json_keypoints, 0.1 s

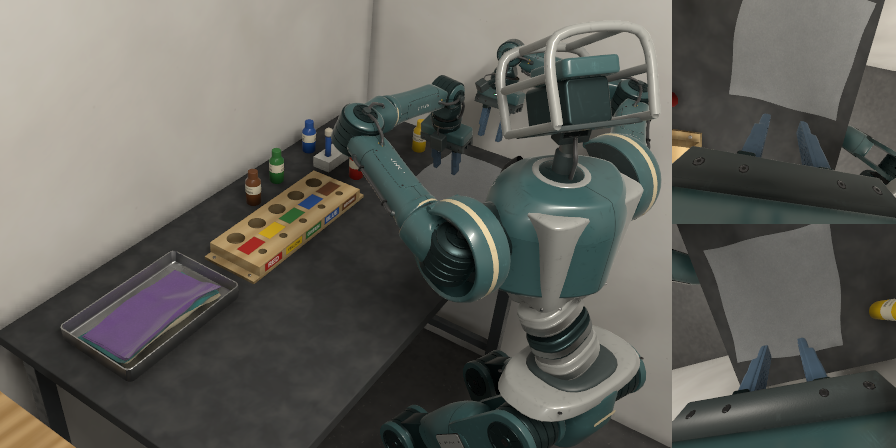R 477 -329 118, -6 19 -98, 96 28 -1, 38. L 421 -124 120, 6 -20 -98, -96 -28 0, 38. Base. Camera -636 1002 1031, 64 -49 -58, -59 -81 4
{"right": {"points": [484.3, -351.9, 235.5, 448.5, -336.8, 118.3, 504.6, -320.5, 117.8]}, "left": {"points": [414.7, -100.0, 237.2, 393.2, -132.2, 119.9, 449.4, -116.0, 119.7]}, "base": [0.0, 0.0, 0.000]}

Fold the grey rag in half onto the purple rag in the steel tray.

{"right": {"points": [484.2, -351.2, 235.8, 448.4, -336.2, 118.6, 504.5, -319.9, 118.0]}, "left": {"points": [414.9, -99.3, 237.1, 393.4, -131.7, 119.9, 449.5, -115.4, 119.7]}, "base": [1.3, -7.4, -0.008]}
